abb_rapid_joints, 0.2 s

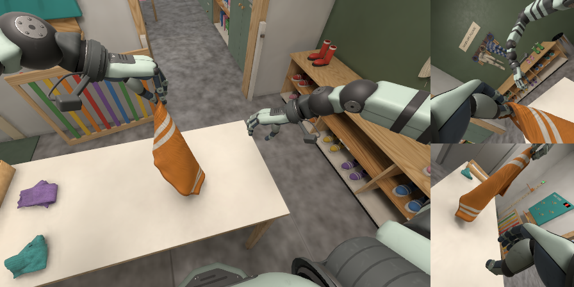R joints 141 71 35 113 31 -24 -97, 469 -254 234, 10 15 -98, 53 83 18, 39, tips 13 13 104, 18 65 105, 4 65 105, -10 66 102. L joints 148 30 44 100 -4 -39 -58, 469 8 429, 5 -29 -96, -17 94 -30, 0, tips 12 -34 106, 18 -43 106, 2 -42 106, -11 -38 102. Torso joints 747. Base. Head -15 52. Camera 127 -21 693, 59 -16 -79, -26 -97 0
T_ROB_R: MoveAbsJ [141.1,70.9,35.3,112.5,31.2,-24.0,-96.7], vmax, fine, tool0;
T_ROB_R: g_MoveTo 39.4;
T_ROB_R: Set_thumb [12.7,13.4,104.2];
T_ROB_R: Set_index [17.7,65.3,105.2];
T_ROB_R: Set_middle [3.6,65.4,105.1];
T_ROB_R: Set_ring [-10.4,65.6,101.9];
T_ROB_L: MoveAbsJ [147.7,30.1,43.5,100.2,-3.6,-39.2,-58.3], vmax, fine, tool0;
T_ROB_L: g_MoveTo 0.0;
T_ROB_L: Set_thumb [12.1,-33.8,105.5];
T_ROB_L: Set_index [18.4,-43.3,105.9];
T_ROB_L: Set_middle [2.2,-42.1,105.9];
T_ROB_L: Set_ring [-10.6,-38.3,102.2];
Set_torso [747.1];
Set_base [0.0,0.0,0.0];
Set_head [-15.0,52.0];

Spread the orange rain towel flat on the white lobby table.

T_ROB_R: MoveAbsJ [138.6,69.8,34.8,112.3,28.7,-25.0,-99.0], vmax, fine, tool0;
T_ROB_R: g_MoveTo 39.6;
T_ROB_R: Set_thumb [12.9,13.1,104.1];
T_ROB_R: Set_index [17.7,65.5,105.2];
T_ROB_R: Set_middle [3.6,65.1,105.1];
T_ROB_R: Set_ring [-10.4,66.0,101.9];
T_ROB_L: MoveAbsJ [144.9,30.4,44.3,96.6,-7.5,-47.0,-62.2], vmax, fine, tool0;
T_ROB_L: Set_thumb [16.8,-66.9,88.3];
T_ROB_L: Set_index [15.3,-22.7,96.0];
T_ROB_L: Set_middle [4.1,-32.3,100.7];
T_ROB_L: Set_ring [-10.6,-37.9,102.2];
Set_base [0.0,0.2,0.0];
